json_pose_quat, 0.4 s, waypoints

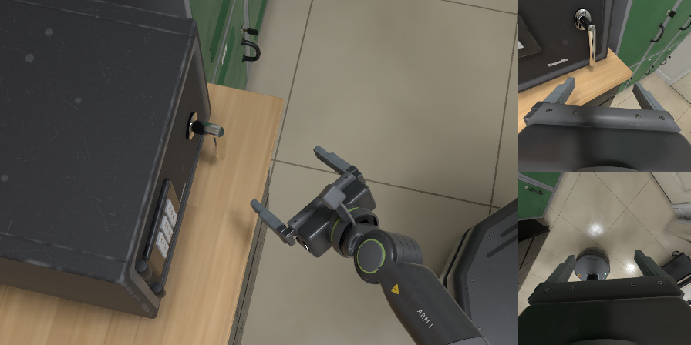R 641 -234 1099, 0 0 -100, 0 -100 0, 110. L 390 537 1014, 85 13 -51, 16 -99 2, 110. Camera 120 753 2104, 27 -16 -95, -53 -85 -1
{"right": {"position": [0.641, -0.234, 1.099], "rotation": [0.001, 1.000, 0.000, -0.001], "gripper": 0.110}, "left": {"position": [0.390, 0.537, 1.014], "rotation": [0.032, -0.867, -0.072, -0.492], "gripper": 0.110}}

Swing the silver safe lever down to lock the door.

{"done": true}
